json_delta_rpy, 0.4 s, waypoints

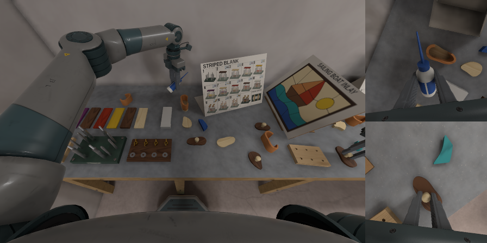R 364 -794 29, 0 0 -100, -76 -65 0, 20. L 748 41 142, 0 0 -100, -80 -60 0, 37. Base. Head 0 52. Camera 131 -4 580, 62 0 -79, 0 -100 0

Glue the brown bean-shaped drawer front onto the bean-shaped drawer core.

{"right": {"position": {"x": 1.1, "y": 0.7, "z": 47.0}, "grip": 0.00}, "left": {"position": {"x": 0.4, "y": -0.1, "z": -0.1}, "rotation": {"roll": 0.1, "pitch": 0.1, "yaw": -14.2}, "grip": 0.21}, "base": {"forward": -0.1, "left": 0.0, "turn_left": 0.0}}
